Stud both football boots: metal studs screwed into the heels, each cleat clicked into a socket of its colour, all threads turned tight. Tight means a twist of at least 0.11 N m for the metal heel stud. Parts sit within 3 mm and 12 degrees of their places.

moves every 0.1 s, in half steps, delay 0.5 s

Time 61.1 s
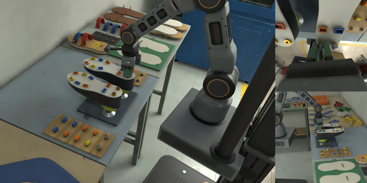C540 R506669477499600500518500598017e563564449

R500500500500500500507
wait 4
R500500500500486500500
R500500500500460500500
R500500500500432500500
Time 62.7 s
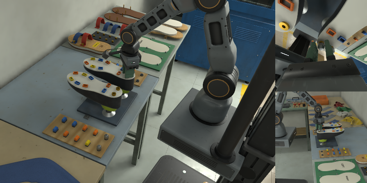C540 R506669477500600500456500590024e563564449

R500500500500392500500
R500500500500394500500
R500500500498392500500
R500498500498392500500
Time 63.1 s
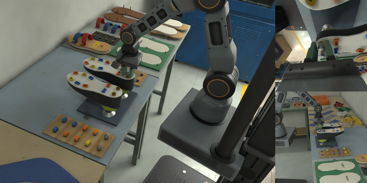C540 R505669477500600500404500528024e563564449

R500498500500392500500
R500500500500392500500
R500500500498392500500
R500500500498392500500
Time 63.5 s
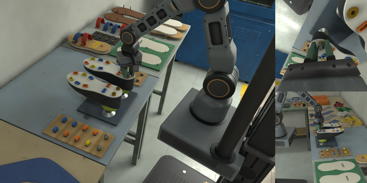C540 R505669477500600500414500449024e563564449

R500500500500392500500
R500500500500392500500
R500500500498392500500
R500500502498392500500
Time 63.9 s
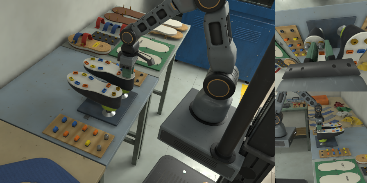C540 R505669477500600500471500404024e563564449

R500500502500392500500
R500500500500398500500
R500500498498412500500
R500500500498430500500
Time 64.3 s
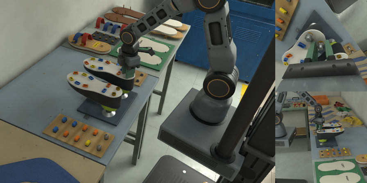C540 R505669477501600500559500420024e563564449

R500500502500452502500
R500500500500474502476
R502500500500490500500
R500500500
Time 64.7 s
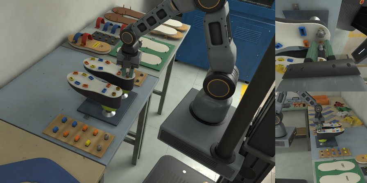C540 R506669477501600501598500479024e563564449

hold
hold
hold
R500500500500508500500
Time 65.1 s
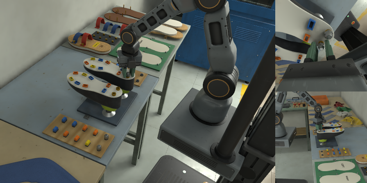C540 R505669477500600501596500527024e563564449

R500500500500524500500
R500500500500546500500
R500500500500568500500
R500500500500586500500
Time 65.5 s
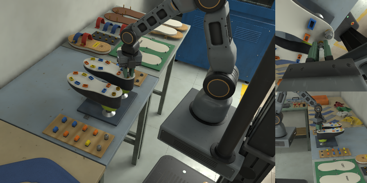C540 R506669477500600501596500527017e563564449

R500500500500600500500
R500500500502608500500
R500500500501612498500
R502500500500612500500
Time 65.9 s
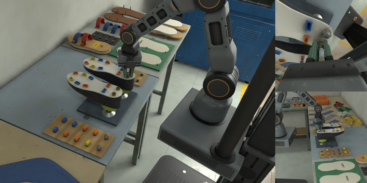C540 R506669477500600500600500509017e563564449

R502500500500610500500
R502500500500612498500
R502500500501612498500
R502500500501612498500
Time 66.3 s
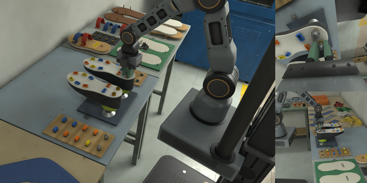C540 R505669477500600500585500448017e563564449

R502500500500612500500
R502500500500610500500
R502500500501612498500
R500500500501612498500
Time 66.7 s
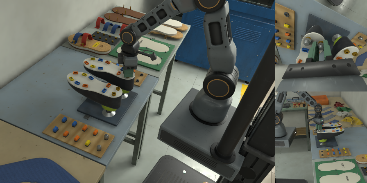C540 R505669477500600500505500400017e563564449

R500500498500612500500
R500500498502612500500
R500500500501612498500
R500500500500612500500
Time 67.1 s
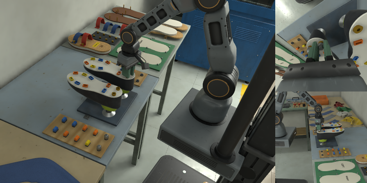C540 R505669477500600500429499430017e563564449

R500500500500612500500
R500500500500612500500
R500500500502612500500
R500500500501604498500
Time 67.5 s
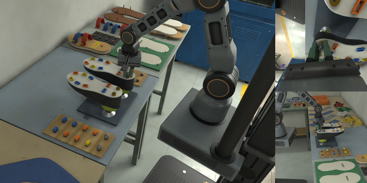C540 R506669477500600500400500509017e563564449

R500500500500592500500
R500500500500576500500
R500500500500556500500
R500500500500534500500
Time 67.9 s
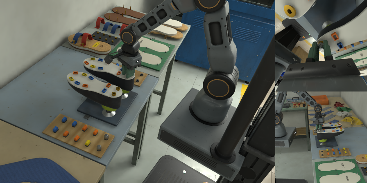C540 R506669477499600500442500581017e563564449

R500500500500514498500
hold
R500500500500500500500
hold
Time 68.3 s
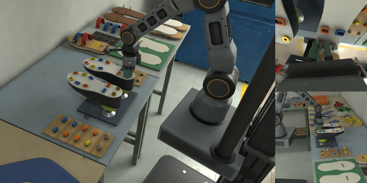C540 R506669477499600500509500600017e563564449

hold
R500500500500500500510
R500500500500500500507
hold
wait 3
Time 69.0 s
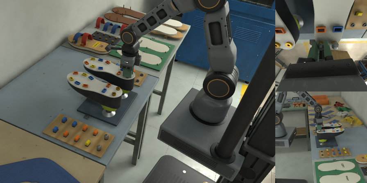C540 R506669477500600500524500597017e563564449

R500500500500486500500
R500500500500460500500
R500500500500432500500
R500500500500408500500
R500500500500396500500
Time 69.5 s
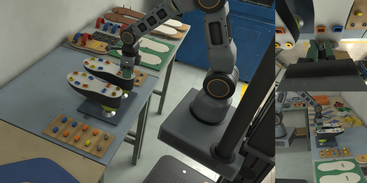C540 R506669477500600500524500597024e563564449

R500500500498392500500
R500500500498392500500
R500500500498392500500
R500500500500392500500
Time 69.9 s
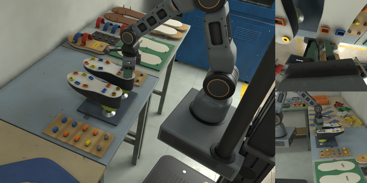C540 R506669477500600500495500600024e563564449

R500498500500392500500
R500498500498392500500
R500500500498392500500
R500502500498392500500
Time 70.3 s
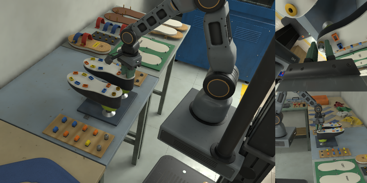C540 R506669477500600500431500572024e563564449

R500500500498392500500
R500500500500390500500
R500500500500390502500
R500500500498392500500
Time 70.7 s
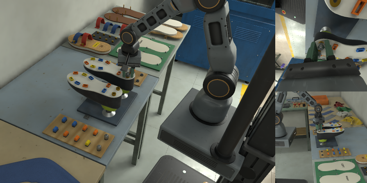C540 R506669477500600500401500487024e563564449

R500500500498394500500
R500500500500392500500
R502500500500392500500
R500500500498392500500
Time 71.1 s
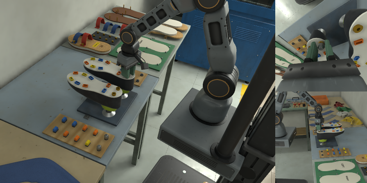C540 R506669477500600500443500418024e563564449

R500500502498392500500
R500500500500392500500
R500498500500392500500
R500498500498398500500
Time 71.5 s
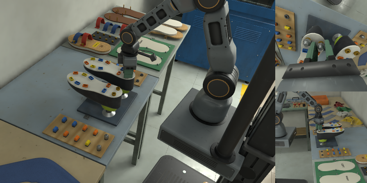C540 R505669477500600500511500401024e563564449

R500500500499412502500
R500500500500430502500
R500500500500452500500
R500500500500472500476
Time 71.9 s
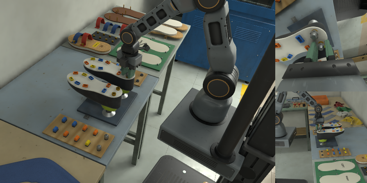C540 R506669477501600500587500450024e563564449

hold
hold
hold
hold
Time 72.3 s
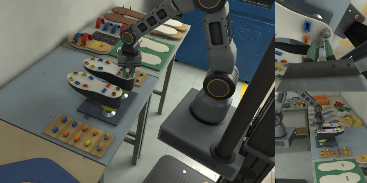C540 R506669477500600500599500516024e563564449

hold
R500500500500510500500
R500500500500526500500
R500500500500546500500
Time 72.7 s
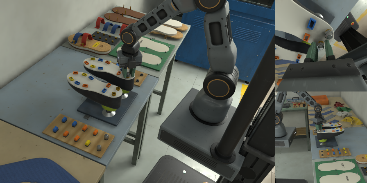C540 R506669477500600501596500528020e563564449

R500500500500566500500
R500500500500586500500
R500500500500600500500
R500500500500608498500
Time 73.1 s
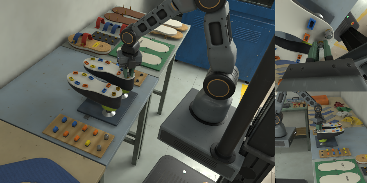C540 R506669477500600501597500525017e563564449

R502500500501612498500
R502500500502612500500
R502500500500612500500
R502500500500610498500
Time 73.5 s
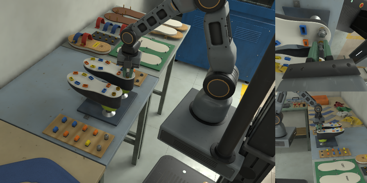C540 R505669477500600500597500476017e563564449

R502500500501610498500
R502500500501612498500
R502500500500612500500
R502500500500612500500
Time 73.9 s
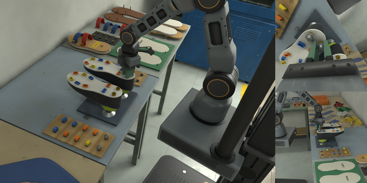C540 R505669477500600500556500417017e563564449

R501500498501612498500
R501500498501612498500
R501500498500612500500
R501500498500612500500
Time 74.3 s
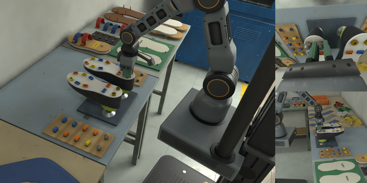C540 R505669477500600500464500407017e563564449

R501500498500612498500
R500500498501612498500
R500500498502612500500
R500500498500610500500
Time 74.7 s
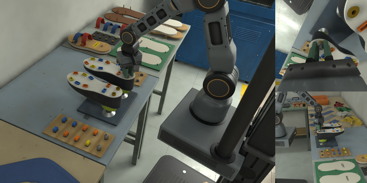C540 R505669477500600500410500457017e563564449

R500500498500610500500
R500500498502606500500
R500500498502594500500
R500500498500574500500
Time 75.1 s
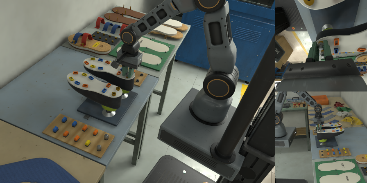C540 R506669477500600500413500550017e563564449

R500500498500554500500
R500500500500536500500
hold
hold
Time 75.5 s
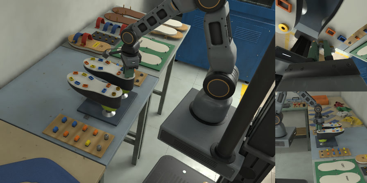C540 R506669477500600500479500598017e563564449

hold
R500500500500500500510
R500500500500500500507
hold
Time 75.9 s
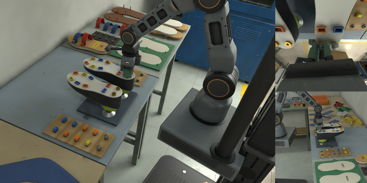C540 R506669477499600500523500597017e563564449

hold
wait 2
R500500500500486500500
R500500500500460500500
R500500500500432500500
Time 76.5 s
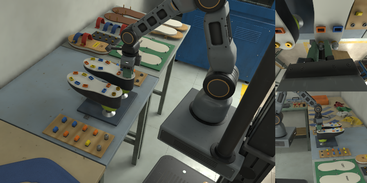C540 R506669477499600500524500597025e563564449

R500500500500408500500
R500500500500396500500
R500500500498392500500
R500500500498392500500
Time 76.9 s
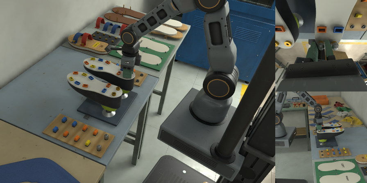C540 R506669477499600500515500599024e563564449

R500500500500392500500
R500500500500392500500
R500500500498392500500
R500500500498392500500
